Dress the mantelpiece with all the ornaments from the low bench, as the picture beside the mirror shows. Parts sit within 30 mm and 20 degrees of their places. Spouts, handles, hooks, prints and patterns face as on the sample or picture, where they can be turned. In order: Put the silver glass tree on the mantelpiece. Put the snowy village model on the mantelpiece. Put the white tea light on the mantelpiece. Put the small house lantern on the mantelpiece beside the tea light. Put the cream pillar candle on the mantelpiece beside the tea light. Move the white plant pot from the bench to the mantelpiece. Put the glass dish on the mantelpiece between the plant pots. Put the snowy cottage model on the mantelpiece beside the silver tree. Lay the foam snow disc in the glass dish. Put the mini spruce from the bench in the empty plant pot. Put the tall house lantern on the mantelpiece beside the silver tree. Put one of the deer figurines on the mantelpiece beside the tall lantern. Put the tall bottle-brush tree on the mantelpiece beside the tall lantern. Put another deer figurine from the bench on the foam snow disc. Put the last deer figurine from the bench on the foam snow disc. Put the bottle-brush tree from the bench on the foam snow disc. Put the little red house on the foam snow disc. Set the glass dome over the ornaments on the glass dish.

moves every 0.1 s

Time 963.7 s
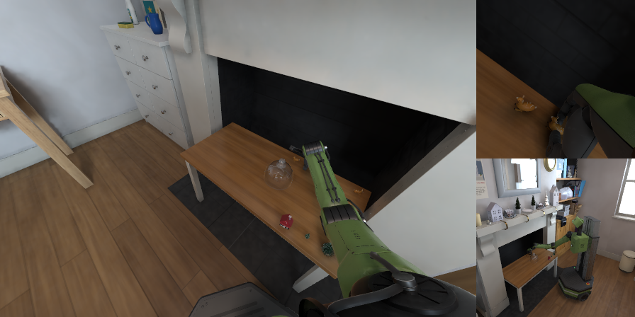C545 R587657395501600501564499577002t517534606i518558607m506544567r490541560e570611301 E486545

R500491500500501500500i501496499m500500497r500501498
R499484501500502500500
R499479501500502500500
R500481493501503499500
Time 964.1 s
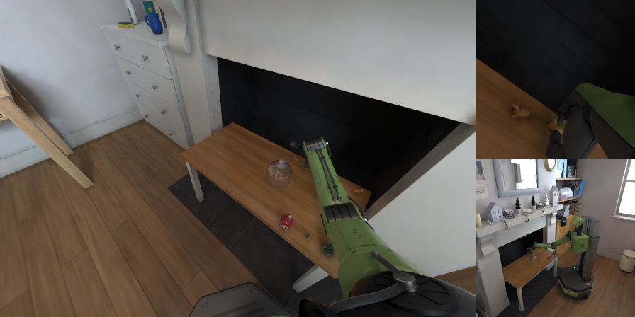C545 R587651395501600501566499575002t517534606i519558608m506544565r490541558e570610302 E486545

R502487481502503498500
R504495469503503496500
R503499460503503496500
R503500453503503495500
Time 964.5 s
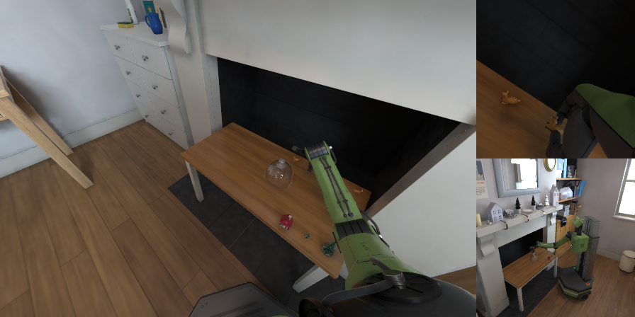C545 R588648383506600505569492572002t517534606i519558608m506544565r490541558e578615289 E486545

R504500449503504495500
R503500447503504496500
R502501446502503496500
R502502445501503496500
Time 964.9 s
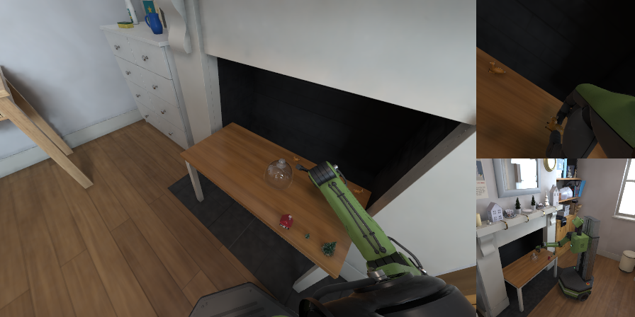C545 R590647360513599510572484568002t517534606i519558608m506544565r490541558e593615269 E486545

R502503446500503497500
R503504446500504497500
R504504447499504497500
R506503447498505497500
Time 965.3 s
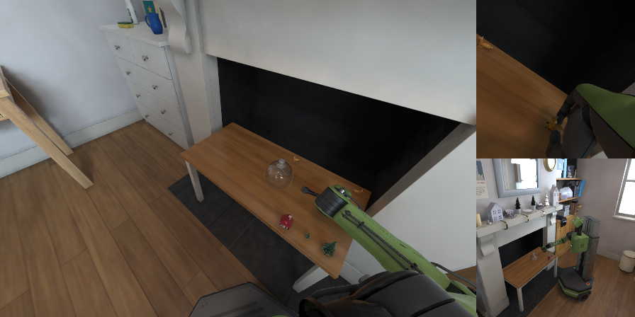C545 R592648336518598509574480564002t517534606i519558608m506544565r490541558e607605253 E486545

R508503447498506497500
R508504447498506497500
R508504448497506497500
R507504453496505498500
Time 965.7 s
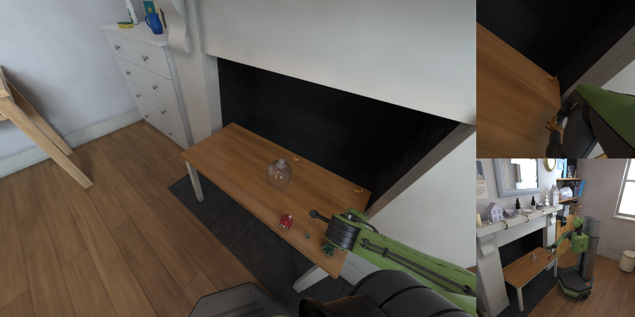C545 R595649313523597505578479558002t517534606i519558608m506544565r490541558e618588247 E486545

R505503462497505498500
R504502475
R502502489498502499500
hold
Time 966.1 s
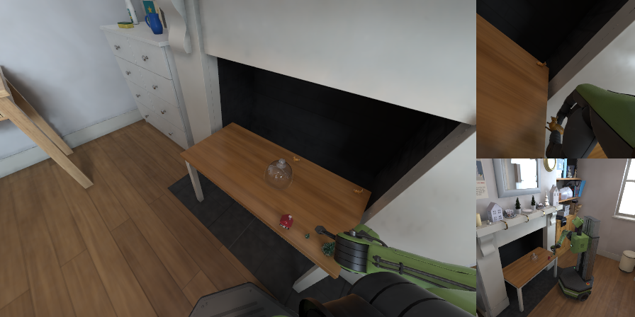C545 R597650301525597501581479556002t517534606i519558608m506544565r490541558e621580246 E486545

hold
hold
hold
R500499500
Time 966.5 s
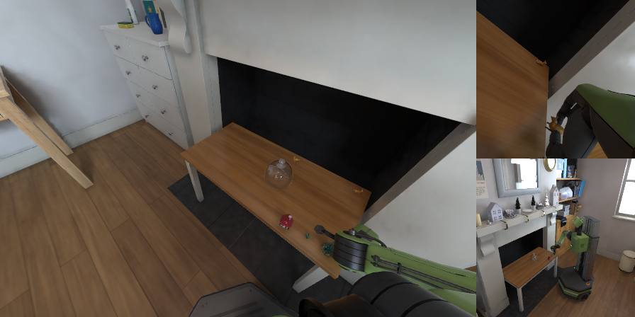C545 R597650301525597500581479555002t517534606i519558608m506544565r490541558e620582245 E486545

R500498500
R500495500e501493502
R500492500e501489501
R500489500e501487501
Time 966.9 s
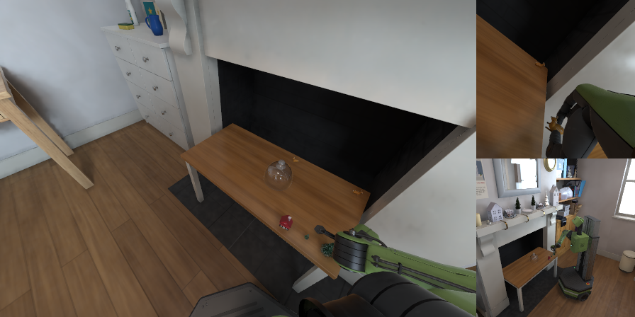C545 R597650301525597501581479555002t517534606i519558608m506544565r490541558e621582246 E486545

R500486500500500500500e500485501
R500482500e500481501
R500479500e500479501
R500477500e501477501
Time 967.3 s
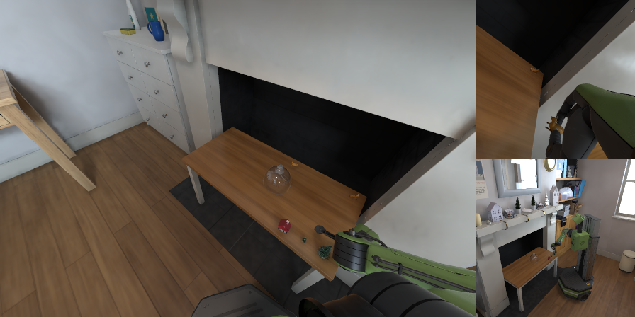C545 R597650301525597501581479555002t517534606i519558608m506544565r490541558e621582246 E486545

R500475500e501476502
R501473500e501475503
R501474501e501475503
R500477501e500477501
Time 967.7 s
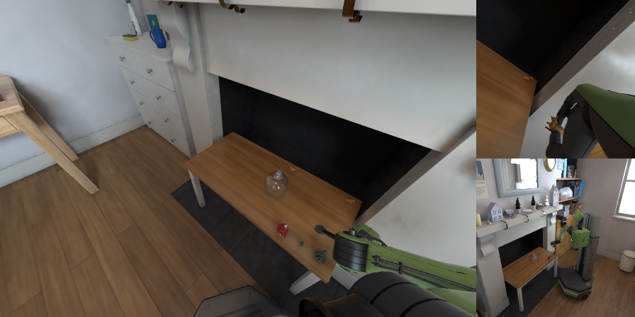C545 R597649301526597501580478555002t517534606i519558608m506544565r490541558e621581247 E486545

R500477500e500478501
R501476500e501477501
R501476500e501477501
R500477500e500477501
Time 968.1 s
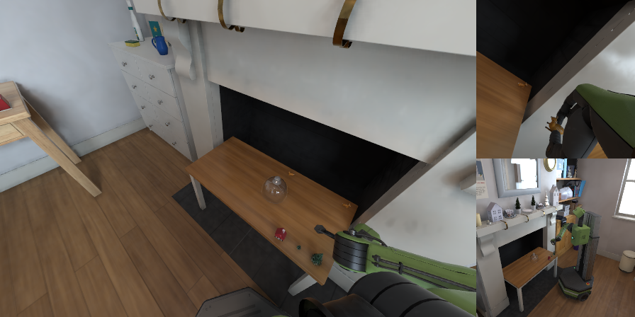C545 R597649301526597501580478555002t517534606i519558608m506544565r490541558e621582247 E486545

R500477500e500477501
R501477500e500477501
R501477500e500477501
R501477500e500477501
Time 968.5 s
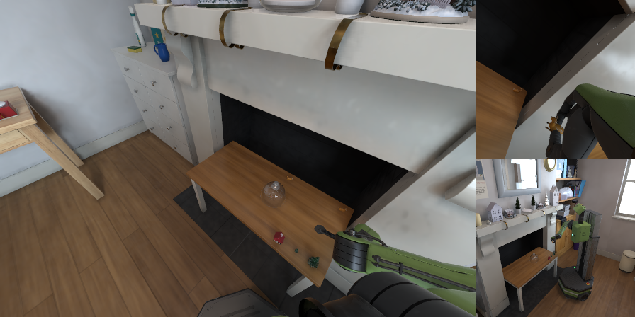C545 R597649301526597501580478555002t517534606i519558608m506544565r490541558e621581246 E486545

R500476500e500477501
R500477500e500478500
R501477500t500502499i500496497m500501500r500501499e500478500
R501477501e500477501
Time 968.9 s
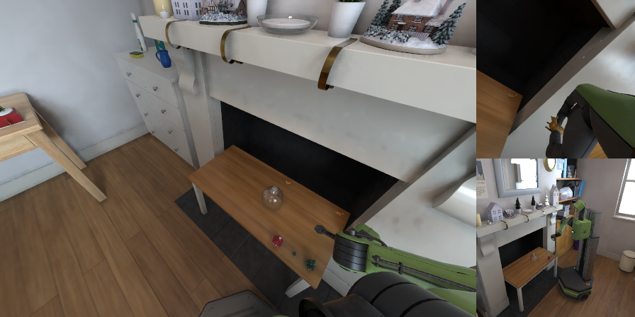C545 R597649301526597501580478555002t517534606i518558608m506544564r490542557e621582246 E486545

R501476501e501477501
R500476500e500477501
R500476500e501477501
R501478500e500478500
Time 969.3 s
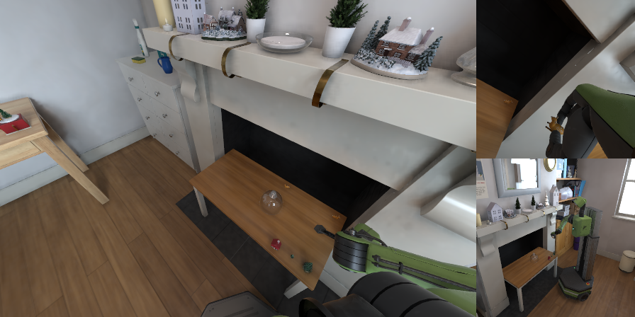C545 R597649301526597501580478555003t517534606i518558607m506544564r490542557e621581247 E486545

R501477500e500477501
R500476500e500477501
R500477500e500477501
R501477500e500477501
